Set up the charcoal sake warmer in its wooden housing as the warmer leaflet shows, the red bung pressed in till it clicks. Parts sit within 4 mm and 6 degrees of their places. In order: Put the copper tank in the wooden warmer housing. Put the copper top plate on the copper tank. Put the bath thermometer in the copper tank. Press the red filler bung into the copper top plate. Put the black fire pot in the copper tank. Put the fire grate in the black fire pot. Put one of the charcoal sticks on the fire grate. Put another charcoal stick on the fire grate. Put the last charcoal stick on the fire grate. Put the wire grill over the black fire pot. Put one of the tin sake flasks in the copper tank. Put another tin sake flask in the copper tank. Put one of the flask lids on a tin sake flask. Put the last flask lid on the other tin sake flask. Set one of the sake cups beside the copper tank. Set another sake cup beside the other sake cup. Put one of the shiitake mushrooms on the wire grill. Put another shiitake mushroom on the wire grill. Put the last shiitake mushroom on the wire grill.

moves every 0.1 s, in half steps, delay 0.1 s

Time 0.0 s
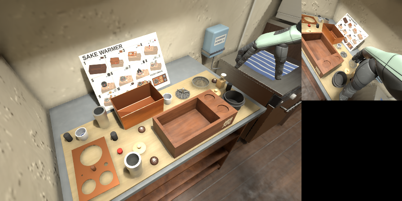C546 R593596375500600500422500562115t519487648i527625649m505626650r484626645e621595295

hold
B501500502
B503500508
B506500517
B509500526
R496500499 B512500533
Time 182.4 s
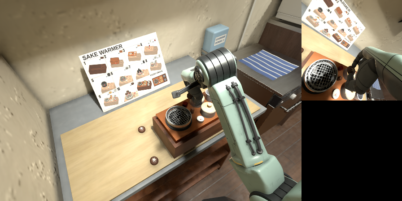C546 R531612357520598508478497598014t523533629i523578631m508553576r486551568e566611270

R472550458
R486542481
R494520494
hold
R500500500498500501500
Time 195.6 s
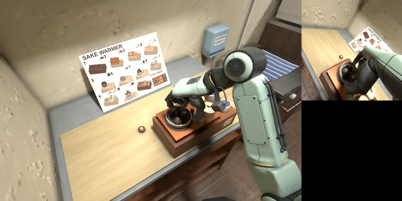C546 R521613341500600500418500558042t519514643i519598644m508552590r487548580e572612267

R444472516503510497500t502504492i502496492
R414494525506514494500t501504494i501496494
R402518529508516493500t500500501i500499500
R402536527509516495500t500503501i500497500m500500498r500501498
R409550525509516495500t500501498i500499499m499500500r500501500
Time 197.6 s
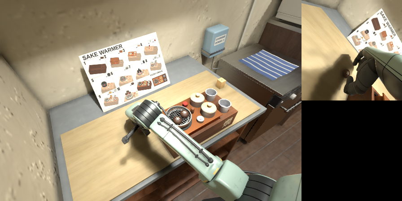C546 R479652355516598513443498582027t522525629i522588630m508552590r487548580e555609270

R508536504
R505520503
R503508501
hold
Ri500500501
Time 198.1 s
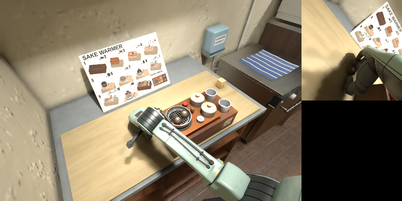C546 R480660356516598514443498582027t522525629i522588630m508552590r487548580e557610270

R500502500
Rt501502500i500499501
Rt500505500i500496500
Ri500495500
Rt500504500
Ri500496500
Rt500502500i500496501
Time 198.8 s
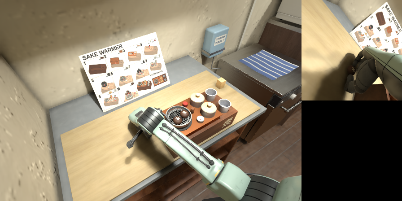C546 R480660357515598514443498582020t522530629i523584630m508552590r487548580e557610269

Rt500502500i500496501
Rt500502500i500496501
Rt500499500i500499500
Rt500501499i500498499m500500498r500500498
Rt501504498i501496498m500499496r500500496
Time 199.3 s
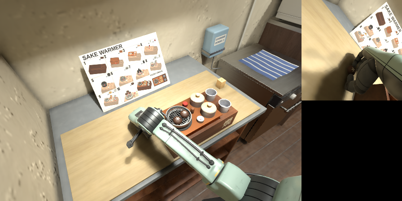C546 R480660357515598514443498582017t522531629i523581630m508552590r487548580e557610270

R501498497
R500478500t501505499i501494499m500500496r500500496
R500452500m500500496r500500497
R503426501500498500500t500505499m500500496r500500497
R506408500500494500500t500506498i500495498m500500496r500501497
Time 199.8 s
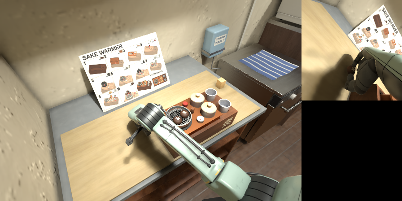C546 R481653356515598514442498582014t522532628i523578630m508552583r487548574e557610270

R513400500500492500500t500506498i501494498m500500496r500501497
R522402497499494498500m500500496r500501497
R534406495497494499500
R547414496497494499500m500501497r500501497
R565430494499494498500
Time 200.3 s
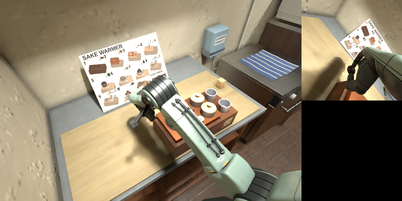C546 R487627356514598515437497578013t522533628i523578630m508552578r487550570e556609272

R582448493500492500500
R594472491500492500500m500501499r500502499
R595494489499494498500
R579512490
R557520495497498499500
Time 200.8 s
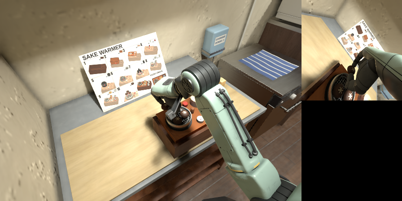C546 R510618353513598516433497574014t522533628i523579630m508554576r487552567e565611268

R530516497
hold
hold
hold
R502506499
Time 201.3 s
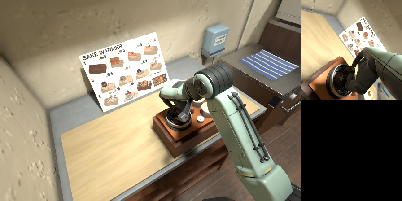C546 R515621353513598515432498573014t522533628i523579630m508554575r487552567e569612264

R502512499
R501514497
R500512500
R500506500
hold
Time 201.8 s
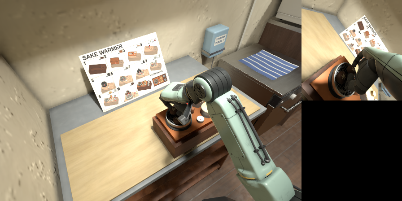C546 R516624352514598515432498573014t522533628i523579630m508554575r487552567e570613263

hold
Rt501504499i501495499
Rt500501500i500498500
Rt500499500i500500499
Ri500501499
Rt500499499
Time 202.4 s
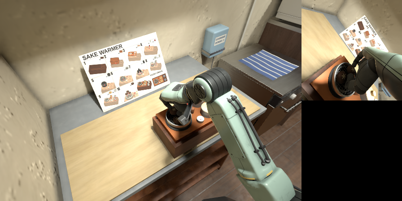C546 R516624352513598515432498573015t522533629i523579631m508554575r487552567e570613263

Rt500499500i500501500
Rt500497500i500502500
Rt500497500i500503500
hold
Rm500499506r500498505
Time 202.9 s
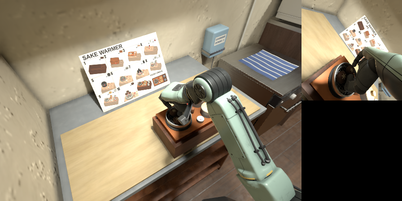C546 R516624352513598515432498573020t522530629i523582630m508554575r487552567e570613263

R500496500m500499507r500498506
R500478500i499500500m500499508r500499506
R503458501t500501500m500500507r500499506
R512438505m500500506r500499506
R523424507m500500504r500498505
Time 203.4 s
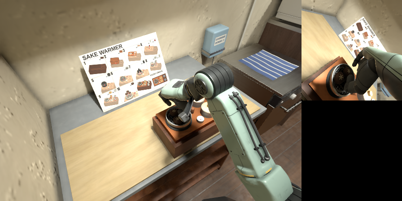C546 R516619352513598515432498573021t522529629i523584630m508552585r487550574e569612265

R538424513m500500503
R550432518
R547446515
R537458511
R521478506
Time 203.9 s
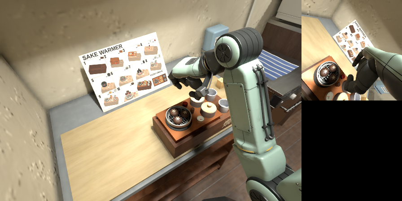C546 R526600356513598516432497573020t522530629i523584630m508552590r487548579e566609277

hold
hold
hold
hold
hold
